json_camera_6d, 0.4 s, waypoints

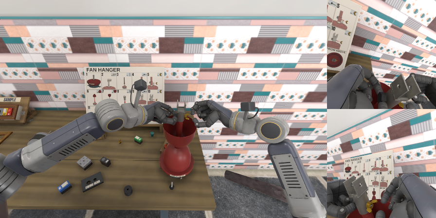R 99 32 532, -85 36 38, -6 -78 62, 6, tips 17 32 106, 18 62 108, 7 43 71, -10 41 61, -22 40 55. L 49 33 533, 89 39 24, 4 46 -89, 5, tips 17 -33 106, 19 -59 108, 6 -45 63, -10 -43 56, -22 -42 51. Base. Head 0 36. Camera 1379, 0 -81 -59
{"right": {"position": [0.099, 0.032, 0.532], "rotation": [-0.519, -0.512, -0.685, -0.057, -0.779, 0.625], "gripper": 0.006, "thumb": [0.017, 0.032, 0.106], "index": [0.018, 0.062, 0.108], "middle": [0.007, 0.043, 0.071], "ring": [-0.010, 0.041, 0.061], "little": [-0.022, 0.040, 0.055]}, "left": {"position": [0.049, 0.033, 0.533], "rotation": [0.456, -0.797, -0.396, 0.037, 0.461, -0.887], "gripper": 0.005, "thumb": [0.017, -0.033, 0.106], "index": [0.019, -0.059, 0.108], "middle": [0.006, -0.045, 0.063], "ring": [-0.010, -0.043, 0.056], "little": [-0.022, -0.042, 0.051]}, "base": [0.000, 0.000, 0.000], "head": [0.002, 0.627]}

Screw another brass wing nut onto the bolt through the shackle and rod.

{"right": {"position": [0.093, 0.027, 0.534], "rotation": [-0.484, -0.048, -0.874, -0.081, -0.992, 0.099], "gripper": 0.006, "thumb": [0.018, 0.032, 0.106], "index": [0.017, 0.061, 0.108], "middle": [0.006, 0.043, 0.074], "ring": [-0.010, 0.040, 0.066], "little": [-0.021, 0.039, 0.058]}, "left": {"position": [0.049, 0.035, 0.527], "rotation": [0.445, -0.895, 0.019, 0.026, -0.008, -1.000], "gripper": 0.000, "thumb": [0.018, -0.046, 0.100], "index": [0.021, -0.043, 0.098], "middle": [0.006, -0.045, 0.062], "ring": [-0.010, -0.043, 0.056], "little": [-0.022, -0.042, 0.051]}, "base": [0.000, 0.000, 0.000], "head": [0.002, 0.628]}
